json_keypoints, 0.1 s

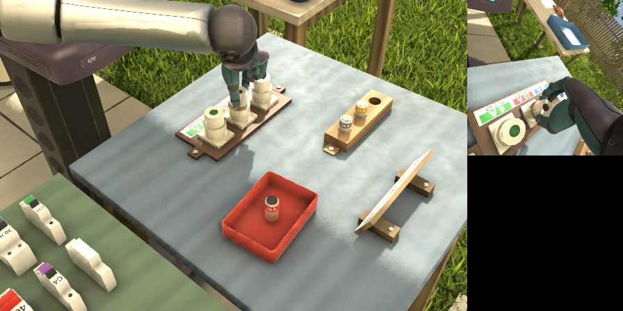R 456 72 68, 0 0 -100, -48 88 0, 28, tips 15 26 124, 24 68 125, 6 68 125, -10 43 56, -22 41 51. Camera 937 -513 659, -46 54 -71, 79 62 -5
{"arm": {"points": [456.9, 72.1, 187.9, 467.7, 51.1, 67.9, 445.1, 93.0, 67.9], "thumb": [15.1, 25.7, 124.0], "index": [23.8, 68.2, 125.0], "middle": [5.6, 68.4, 125.1], "ring": [-10.3, 42.6, 55.9], "little": [-21.8, 41.5, 51.2]}}

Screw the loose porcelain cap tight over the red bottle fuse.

{"arm": {"points": [455.8, 72.4, 188.2, 466.5, 49.5, 68.3, 446.0, 94.8, 68.1], "thumb": [15.1, 23.7, 124.0], "index": [23.8, 70.2, 125.0], "middle": [5.6, 70.4, 125.1], "ring": [-10.3, 41.2, 56.1], "little": [-21.4, 41.5, 51.3]}}
